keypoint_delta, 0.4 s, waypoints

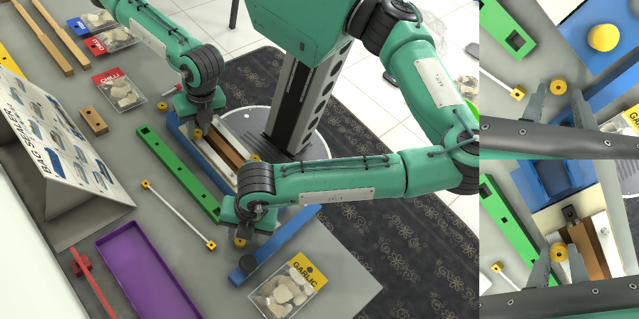R -4 761 637, 0 100 0, 91 0 42, 24. L 112 811 388, 1 100 1, 98 -1 -18, 36. Base. Camera 854, 11 80 59, 99 -13 0

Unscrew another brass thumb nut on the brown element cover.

R500500501535501499463501501 L500497500471501461528501539 B500500500
